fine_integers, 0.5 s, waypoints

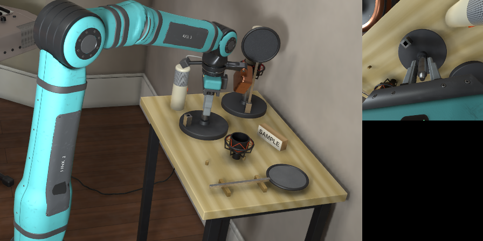R 546 359 66, 0 0 -100, 20 98 0, 27. Camera 50 -1130 944, 23 83 -51, 97 -20 12
54568,35891,6576,3203,31243,8,2707

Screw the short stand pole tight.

54565,35875,6546,18312,25519,-8,7
